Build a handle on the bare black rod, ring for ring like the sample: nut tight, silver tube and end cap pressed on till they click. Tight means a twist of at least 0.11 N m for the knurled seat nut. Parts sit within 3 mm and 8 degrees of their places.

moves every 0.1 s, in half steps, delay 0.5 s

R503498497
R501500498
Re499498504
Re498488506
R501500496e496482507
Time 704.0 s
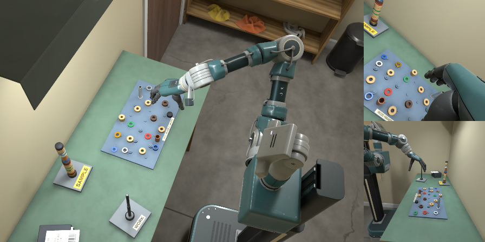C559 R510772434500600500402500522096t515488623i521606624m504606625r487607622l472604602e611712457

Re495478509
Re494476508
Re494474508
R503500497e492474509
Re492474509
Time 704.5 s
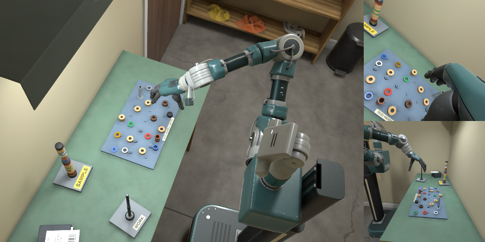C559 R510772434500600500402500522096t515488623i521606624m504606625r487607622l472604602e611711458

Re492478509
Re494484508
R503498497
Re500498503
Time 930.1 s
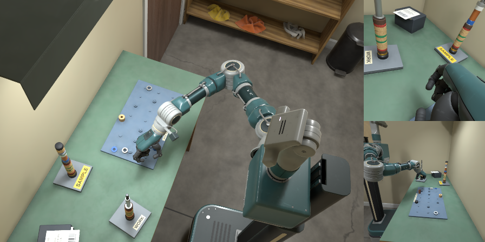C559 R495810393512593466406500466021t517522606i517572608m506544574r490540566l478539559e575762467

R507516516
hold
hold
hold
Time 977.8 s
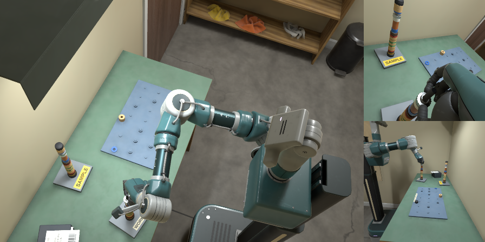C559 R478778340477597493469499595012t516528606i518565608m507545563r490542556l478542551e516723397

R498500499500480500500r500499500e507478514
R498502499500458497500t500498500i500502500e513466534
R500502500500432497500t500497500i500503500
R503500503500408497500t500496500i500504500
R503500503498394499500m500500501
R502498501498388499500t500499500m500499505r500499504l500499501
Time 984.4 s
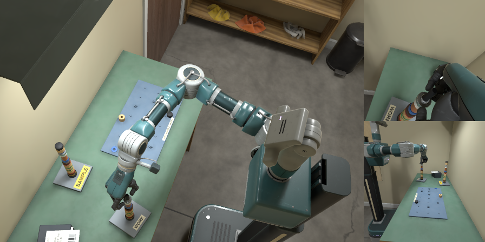C559 R478778340521597487445501416018t516524606i517570607m506543574r490540566l479540559e527736434

R503500500502480501500t500499500i500499500
R502500501503524503500t499502499i500498499m500500499r500500498l500501498
R502502501502560501500m500500497r500500497l501500497
R500502503502588501500t500504499i500496499l501500497e535500589
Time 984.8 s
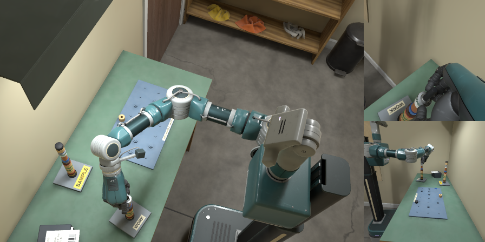C559 R478778340524597503512500401014t517527606i517567607m506543574r490540566l479539560e519746419

R500502503502602501500m500500497r500500497l501501497
R503500503500602503500i501496499m500500497r500500497l500500498e542464584
R503500503499596502500m500500497l500501498
R503502500499590502500r500501498
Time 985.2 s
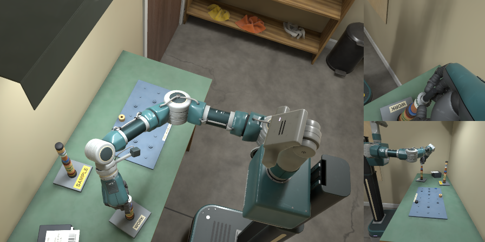C559 R478778340524597504516500401012t517527606i518565607m506543573r490540565l478539559e518746414

R503502500499584502500i500495498m500501499e518444523
R504502498499582502500t501504498
R504500498502582501500i501494498m500501499r500501499
R504500498502588501500t501505498l500500499e486464473
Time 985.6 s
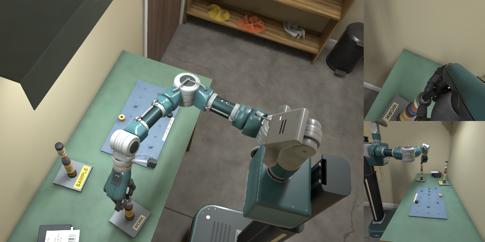C559 R478778340521597489449501414011t517528606i518566608m506543569r490540561l479539555e525743431

R504500498502594501500
R505500497500602500500t501506497i501492497m500500498r500501498l500501498e465472429
R504500495500610500500t501508497i501491497
R504500495502616501500m500500497r500501498e457482389
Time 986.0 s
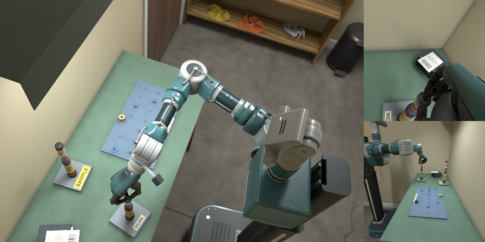C559 R478778340510597478409500459012t517528606i517565607m506544568r490541560l479540554e529732437

R502500494502618501500e462488380
R502500494502608501500e473490386
R501500496503592500500t501509496i501491496m500500499r499500498l500501499
R501500496503562500500
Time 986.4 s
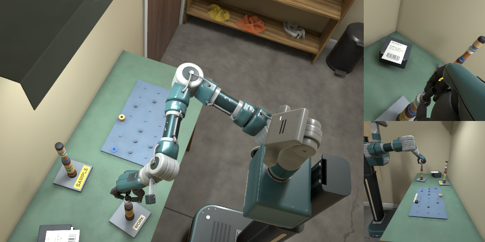C559 R478778340494597476404501527012t518528607i518565607m506545566r490542558l478541553e525726428

hold
hold
hold
Ri501492496
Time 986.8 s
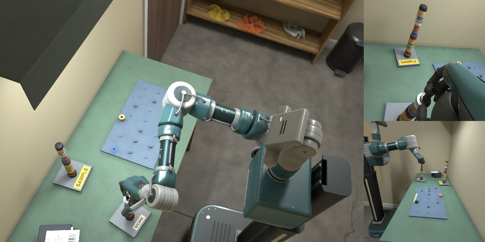C559 R478778340478597488451500587012t517528607i518565608m506545564r490543557l478541552e517723405

R501500498500496500500t501504499i501496499
R500502497500490500500t500499500i500501500e504488508
R498502499500480497500e507474514
R498502499500456497500t500498500i500502500e513466534
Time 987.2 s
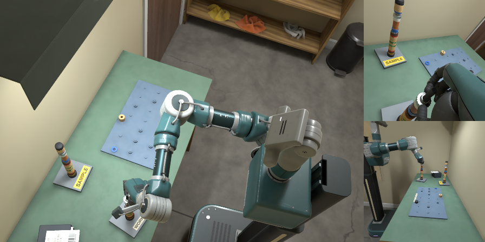C559 R478778340477597493469499595012t517528607i517565608m506545563r489543556l478542551e515724398

R500502500500432497500t500497500i500503500
R502500501500408497500t499496500i499504500
R502498501500394497500
R502498501500386500500t500499500m500499505r500500503l501498503
R503500500498386499500m500500506r500499504l500499503
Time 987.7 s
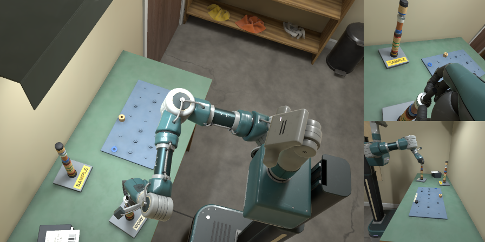C559 R478778340477597491462499593013t516527607i517565608m506545563r489543556l478542551e516722399

R501500498498394499500m500500506r501498507l500499504
R500498497498404499500m500500506r500499504e531526565
R498498496498412499500m500499505r500501503l501498504
R498498496497416500500r500500502
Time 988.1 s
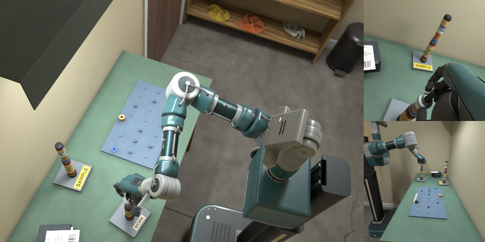C559 R478779340488597480416500554019t516523607i517569608m506545563r489543556l478542551e521719415

R497500497497420500500r500500502l501499503
R497500497498420499500
R499498494498418499500r500500502e478582476
R501498493498414499500r500499501l500500501e471592457
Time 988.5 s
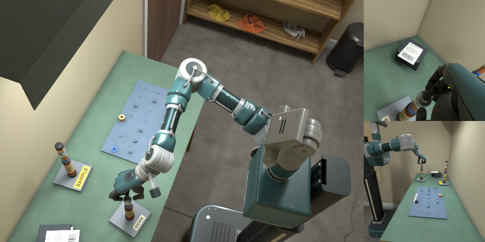C559 R479779340505597478402501481019t516523607i517570608m506544570r490541562l478541555e528725433

R501502496498406499500r500499501
R501500496500396500500t501503500i500497500
R502500494500398500500t501505500i501494500
R502498494500414500500
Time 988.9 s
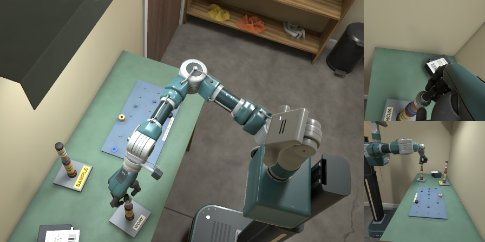C559 R478779340517597484429501430018t516523607i517570608m506543574r490541564l479539559e529732436

R503498497501448498500i500499499
R503498500503486500500t500499499i500498499
R502500501502528501500t500502498i501495498m500500499r500500499l501500499e508498528
R502500501500562503500t500505497i501492497m500500497r500500497l501500497
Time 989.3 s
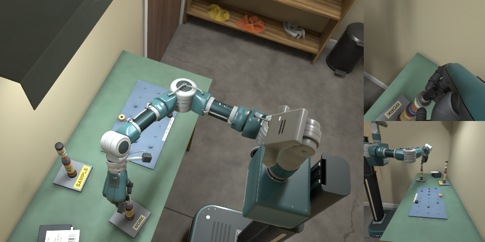C559 R478779340524597497488500401018t516524607i517569608m506543574r490540566l478539560e521746424

R502502504500590503500i501493497m500500497
R502502504502604501500t501507498i502491497m500500497r500500497l501500497e541484594
R503502503499602502500t501508497i502490496m500500497r500500497l501500497e542460584
R503502503499592502500m500500497
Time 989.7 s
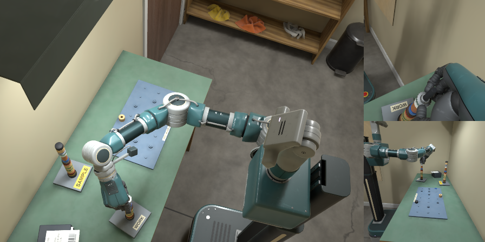C559 R478778340524597507527500404013t517527607i517566608m506543574r490540566l478539560e517746411

R504502501499586502500m500500497r500500497l500500498
R506502499500584500500t500507497m500500497r500501497l500500498
R506502499500584500500e506480508
R506502499499586502500m500500497r500501498l500501498
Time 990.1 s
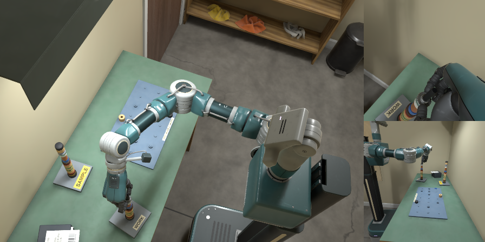C559 R478778340523597494471501404011t517528606i518565608m506543570r490540563l479539557e523745427

R507500498500592503500
R505500497502596501500
R505500497502604501500m500501499r500501499l500501499
R504500495502612501500e456480406
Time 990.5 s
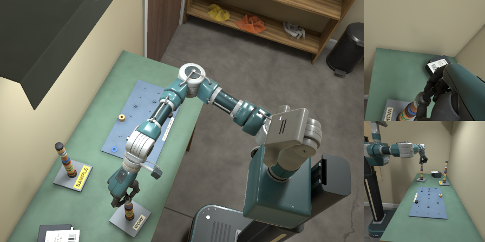C559 R478778340515597481420501440011t518528606i518565608m506543567r490540559l479539554e529735437

R504500495500616503500e457478389
R505500494502616501500m500501499r499501499l500501499e468452377
R502500494503606503500e480448384
R501498496503592503500
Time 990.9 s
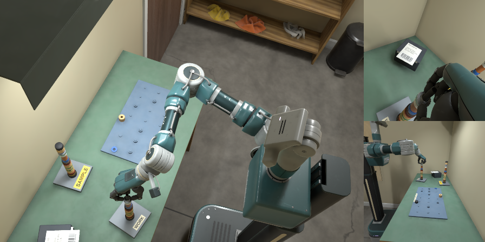C559 R478778340501597476400501500011t517528606i518565608m506543564r490541557l479540552e526732432

R501498496502558501500
R500498497500524500500
R501498498
hold
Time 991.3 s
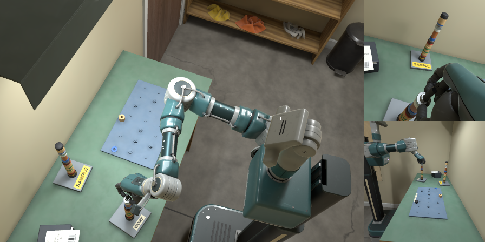C559 R478779340483597483431501573012t517528606i518565608m506544563r490542556l478541551e518726410

Rt501506498i501491496
R501500498t501502499i501496498
R501500498502498501500t500499500i500501500
R500502497502492501500e503488505
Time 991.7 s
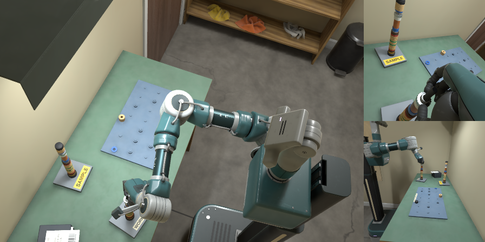C559 R478778340478597493469500595012t516528606i518565609m506545562r490543556l478542550e516724398

R498500499500482500500t500498500i500502500e507476511
R500500500500462500500t500497500i500503500e511468530
R502500501501438498500t499496500i499504500
R500500503500414497500t500498500m500499505r500500503l500499504
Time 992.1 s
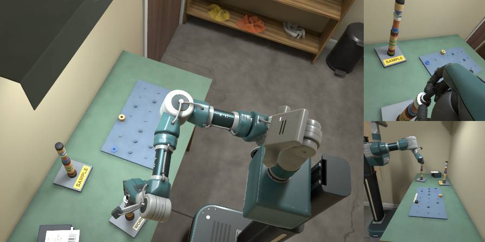C559 R478778340477597493469500595012t517528607i517565609m506545562r490543556l478542550e516724398

R500500503500396497500i499502499m500498507r500499504l500499503
R502500501498388499500m500499508r500498507l501498506
R501500498498386499500i500500499m500500506r500499504l501499502
R501498498498394499500m500500505r500501503l501498503e540528593
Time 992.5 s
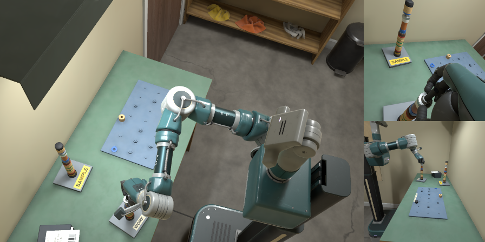C559 R478779339478597490455499590015t517526606i518567609m506545562r490543556l478542550e517720400

R498498499497402500500m500500503r500500502l501499503
R500500497497410500500
R498500496498416499500r500500502
R498498496498420499500r500500502l500501501
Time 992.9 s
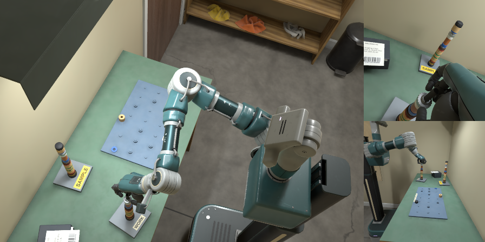C559 R478779340491597479408500540018t516524606i517570608m506543569r490541560l478540554e522720420

R498498496498420499500
R499500494498418499500r500499501e481576482
R499500494498416499500
R501502496498406499500e464588436
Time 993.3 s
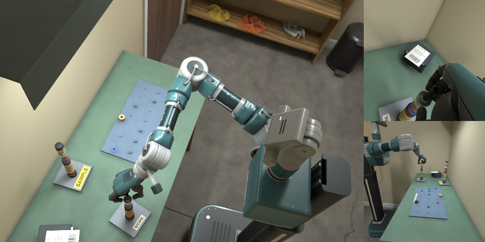C559 R479779340508597478405501469018t517524606i517570607m506543574r490541564l479538558e529726435

R501498496500396500500t500501500i500499500
R504504495500398500500t501505500i501495500
R502500494500410500500
R503498497501440498500i501495500
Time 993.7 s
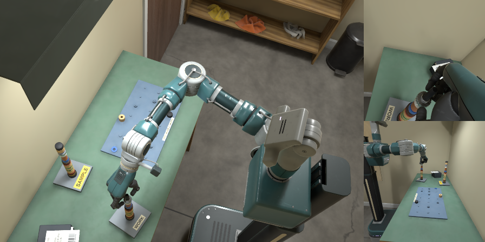C559 R478778340519597486437501422018t517524606i517570607m506543574r490541566l479539559e528736435

R503498500503476500500t500498500i500499500
R503500500502520501500t499501498i500497498m500500499r500500499l500500499
R502502501502558501500m500500497r500500497l500500498e521500565
R502502504502586501500t500504499i500497499l500500497
